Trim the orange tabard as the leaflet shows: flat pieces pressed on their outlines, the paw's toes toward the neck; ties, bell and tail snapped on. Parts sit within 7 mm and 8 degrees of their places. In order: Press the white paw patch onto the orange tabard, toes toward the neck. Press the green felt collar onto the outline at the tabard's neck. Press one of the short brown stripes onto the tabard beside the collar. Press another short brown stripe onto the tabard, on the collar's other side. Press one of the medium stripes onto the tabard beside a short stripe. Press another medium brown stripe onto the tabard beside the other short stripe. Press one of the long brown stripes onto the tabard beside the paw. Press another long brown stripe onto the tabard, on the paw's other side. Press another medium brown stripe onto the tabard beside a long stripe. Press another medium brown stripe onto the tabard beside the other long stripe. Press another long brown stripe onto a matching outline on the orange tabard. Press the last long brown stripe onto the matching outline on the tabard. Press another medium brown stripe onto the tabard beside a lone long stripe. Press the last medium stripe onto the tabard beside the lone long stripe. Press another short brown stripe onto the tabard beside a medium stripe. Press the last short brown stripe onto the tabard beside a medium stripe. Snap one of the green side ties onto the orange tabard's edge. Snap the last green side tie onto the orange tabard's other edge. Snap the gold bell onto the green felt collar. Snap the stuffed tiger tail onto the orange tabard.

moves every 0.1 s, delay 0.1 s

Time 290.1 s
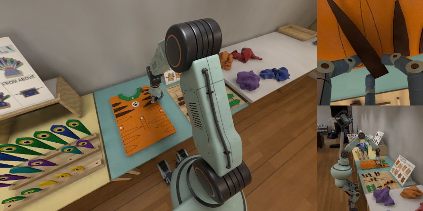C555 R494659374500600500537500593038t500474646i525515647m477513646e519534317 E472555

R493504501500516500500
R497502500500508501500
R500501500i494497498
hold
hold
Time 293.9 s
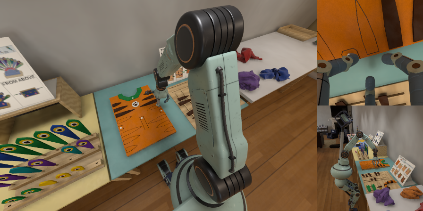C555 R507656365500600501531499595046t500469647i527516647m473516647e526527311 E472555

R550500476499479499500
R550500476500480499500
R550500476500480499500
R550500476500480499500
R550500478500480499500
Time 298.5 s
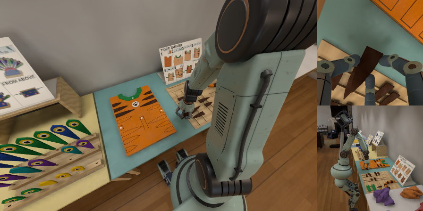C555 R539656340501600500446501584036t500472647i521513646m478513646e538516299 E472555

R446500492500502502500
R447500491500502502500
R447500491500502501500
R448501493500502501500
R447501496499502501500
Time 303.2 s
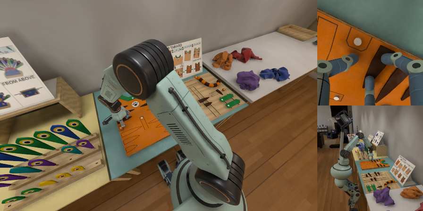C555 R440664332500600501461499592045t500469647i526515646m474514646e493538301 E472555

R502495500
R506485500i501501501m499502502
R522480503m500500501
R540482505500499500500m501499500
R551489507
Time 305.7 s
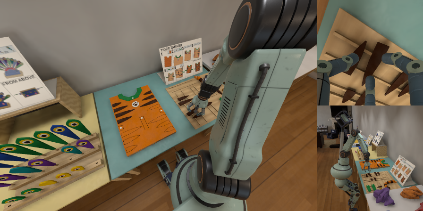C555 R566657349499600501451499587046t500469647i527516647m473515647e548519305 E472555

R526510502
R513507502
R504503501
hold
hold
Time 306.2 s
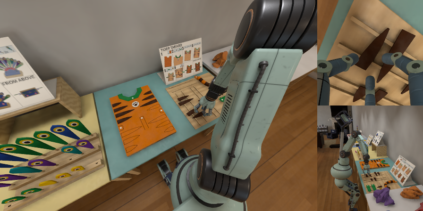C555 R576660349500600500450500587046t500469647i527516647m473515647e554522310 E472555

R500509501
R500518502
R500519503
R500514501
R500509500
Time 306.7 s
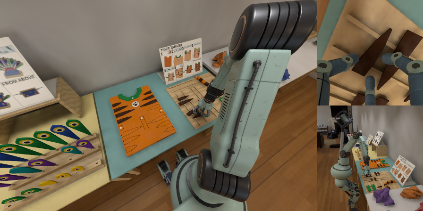C555 R576667350500600499450501587046t500469647i527516647m473515647e555526314 E472555

R499507499
R500504500
hold
Rt500500499
Rt500506499i495497499m505497499
Rm505497500
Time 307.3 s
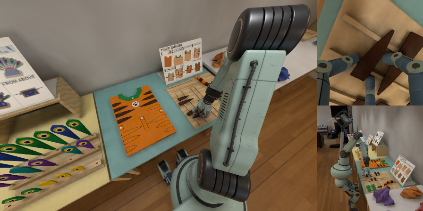C555 R576669350500600500450500587046t500469647i527516647m474515647e556528317 E472555

Rt500505500i495497500m505497500
Rt500501500i499499500m501499500
Rt500503499i496497499m504497498
Ri496497498
Rt500505499i495497498m505496498
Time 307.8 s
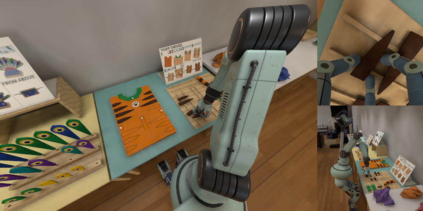C555 R576669350500600500450500587039t500472647i524514647m477514647e556528317 E472555

hold
hold
R499490500
R496480501
R483473503i497496499
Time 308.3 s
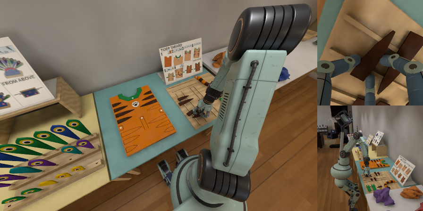C555 R576666350500600500450500587037t500473647i522514646m478513647e555525313 E472555

R468472506
R456480509500499500500
R450491510
R447498510
R446500510
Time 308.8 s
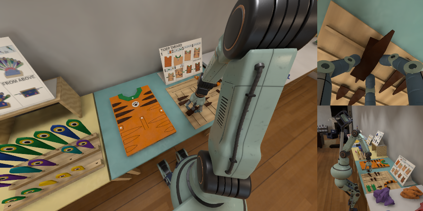C555 R558656353501600500449500586037t500473647i522513647m478513647e545520307 E472555

R446500510
R447500510
R446500510
R446500510
R447500510t500505498i498497499m503496499
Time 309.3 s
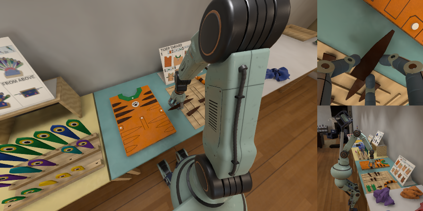C555 R529656359501600500449501586037t500473647i522513647m478513647e534522308 E472555

R447501510500499501500
R448504511
R452507510
R463509507
R475510505
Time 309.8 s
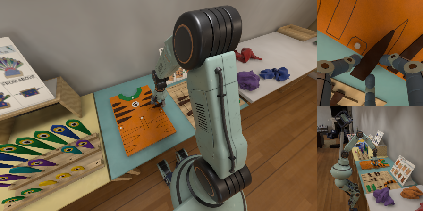C555 R499658364501600500449501586037t500473647i523513647m478513647e520530313 E472555

R487507502
hold
hold
R501500501500500501500
hold
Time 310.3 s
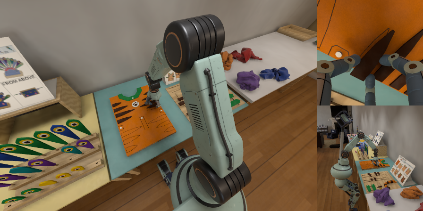C555 R494660365501600500449500586037t500473647i523513647m478513647e519531314 E472555

R500500500
hold
R500505500
R500510500500499500500
R500511500
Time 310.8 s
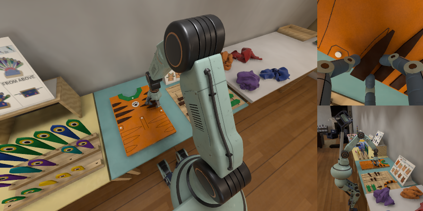C555 R494662365500600500449500586037t500473647i523513647m478513647e518532315 E472555

R500508500t500504499i499498499m502497499
Rt500501500i499499500m501499500
Rt500499500i501500500m499501500
Rt500497500i503502500m497502500
Rt500497500i503502500m497502500
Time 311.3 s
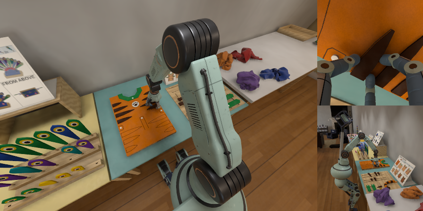C555 R494664365500600500448500585039t500472647i523513647m477514647e518534316 E472555

hold
Rm498501500
hold
hold
R500495500t500501500
R501491499
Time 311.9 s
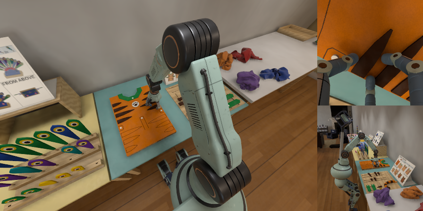C555 R494664365500600500448500585046t500469647i526515647m474516647e518534316 E472555

R502493493
R502497488
R502501487
R502504489
R502507494
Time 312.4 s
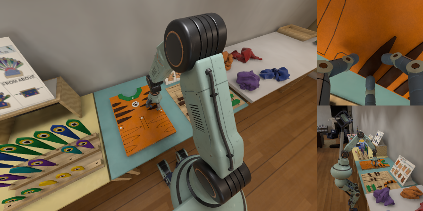C555 R495662361500600500448500585045t500470647i526515647m474516647e519530313 E472555

R501509498
R500507500
Rt500500499
hold
hold
R502495499
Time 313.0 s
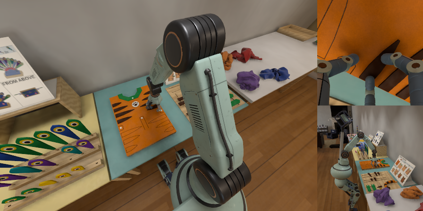C555 R495664360500600501448499585045t500470646i526515646m473515646e518531313 E472555

R506485499t500499500i501502500m499501500
R521480498i501501500
R539482496500501500500
R550489495500502500500
R553496495500503500500
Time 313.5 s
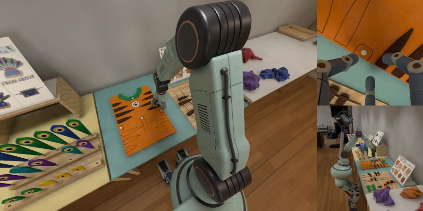C555 R507656359500600500449499586047t500469646i527516647m473516646e524525309 E472555

R554499495500503499500
R554500495500503499500
R555500495499503499500
R555501495499503499500
R552504495500502499500
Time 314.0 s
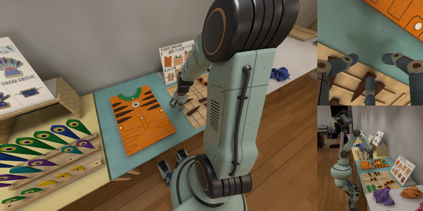C555 R539656356499600500454500589047t500469646i527516647m473516646e538521307 E472555

R549507496500502499500
R537510497500502499500
R525512497
R513508499
R504502500
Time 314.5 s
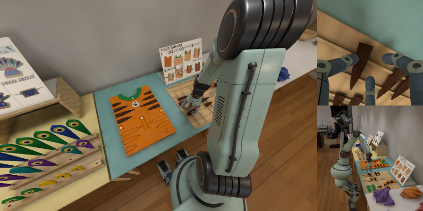C555 R557660354499600500456500590047t500469646i527516647m473516646e545522310 E472555

hold
hold
R507504503500496500500i499499500
R514508505500492500500t500503499i496497499m504498499
R514511505500492500500t500500501i500499500m500500501
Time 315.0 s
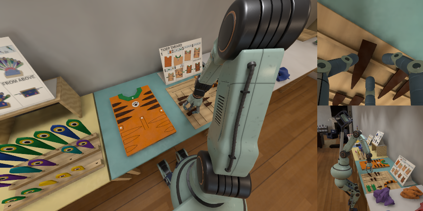C555 R559661355500600500453500588047t500469646i527516647m473516646e546523311 E472555

R510512504500493499500t500503499i496498499m504498499
R505513502t500499500i501501500m499500500
R501512500
R500509500
R500507500
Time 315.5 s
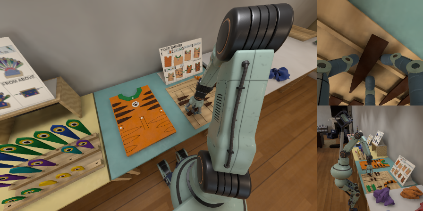C555 R563668356500600500446501584044t500470646i526515646m474515646e549528317 E472555

hold
hold
Rt500504501i497498501m503498501
hold
Rt500505500i496498500m504498500
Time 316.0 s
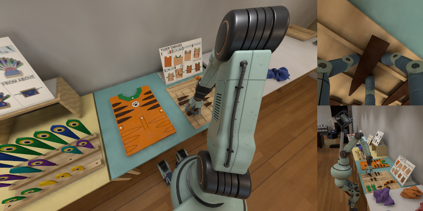C555 R563669356501600500446500584042t500471647i525515647m474514647e549529318 E472555

Rt500501500i495497500m505497500
Rt500504498i495497498m505497498
Rt500505498
Ri497497498m502498498
Rt500504499
hold
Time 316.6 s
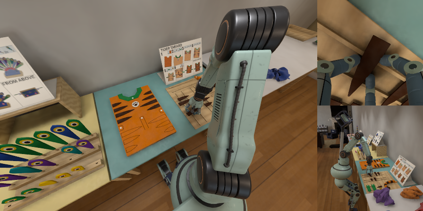C555 R563669356500600500446500584037t500473647i522514647m478513646e549529318 E472555

hold
R500490500
R497480499
R484473494
R470471490
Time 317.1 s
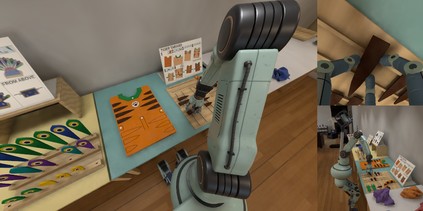C555 R561663355500600500446500584037t500473647i522514647m478513646e548526315 E472555

R459479487500501500500
R452490485500502501500
R449497485500502501500
R449499485500502501500
R447500484499502501500i498496499m501497500
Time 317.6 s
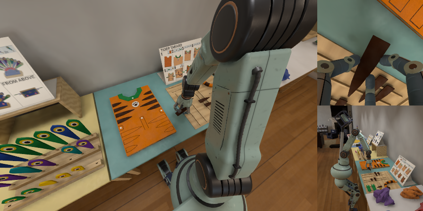C555 R537656348501600501448500585037t500473647i522513646m478513646e538518303 E472555

R448501484499502501500
R449501483500502501500
R448500482500502501500
R449500480499502501500
R450501479499502501500
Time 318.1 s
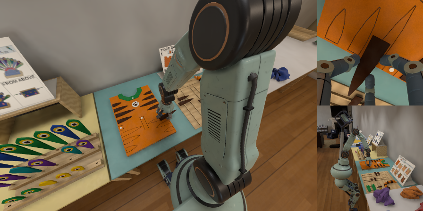C555 R507656337501600500452500587037t500472647i522513647m477513647e526518297 E472555

R451501479500502501500
R450500479500502501500
R449500479499502501500
R450501479499502501500
R449501479
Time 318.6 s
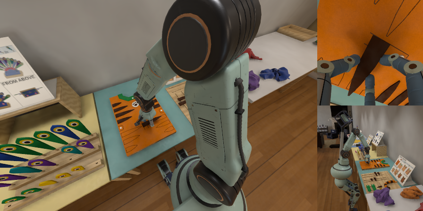C555 R483656327501600500455500589037t500472647i523513647m477513647e518519295 E472555

R450501480499502501500
R450504481499502501500
R453507483500502501500
R464509487
R477510492
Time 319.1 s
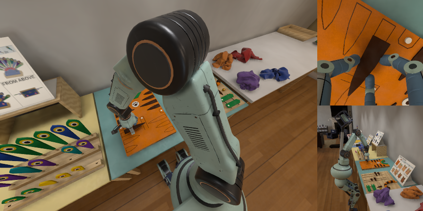C555 R457658317501600501458500591037t500472647i523513647m477513647e505525293 E472555

R488507496
R496503498499501501500
R500500500
R501500501500500501500
hold
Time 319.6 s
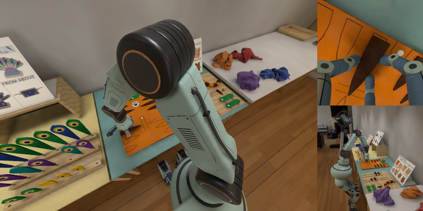C555 R452660315500600500458500591037t500472647i523513647m477513647e500528293 E472555

R500500500
R500501500
R499506501
R499511501
R499511501
R499508501500501500500t500504499i499497499m501498499
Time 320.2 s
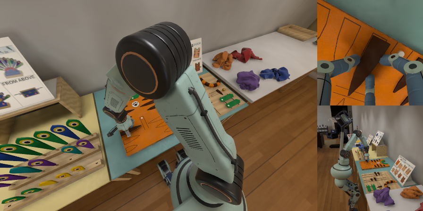C555 R452663315500600500458500591037t500472647i523513647m477513647e499529294 E472555

R500504500t500501500i500499500m500499500
Rt500499500i501501500m499501500
Rt500497500i503502500m497502500
Rt500497500
hold
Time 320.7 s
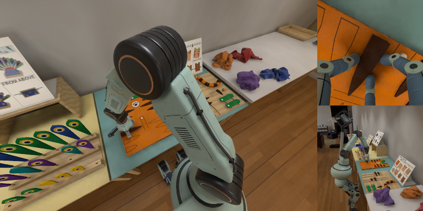C555 R452665315500600500459500591041t500471647i524514647m476514647e498530294 E472555

R500499500
R500495500
R500491499
R504493495i501500500
R507497490t500501499
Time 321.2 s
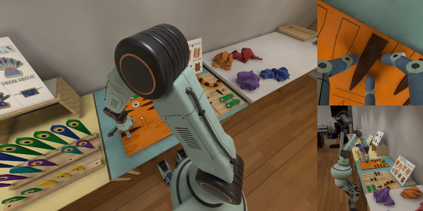C555 R452662315500600500459500591045t500469647i526515647m474515646e499528293 E472555

R508501489
R506503492
R504507496
R501509498
R500507499
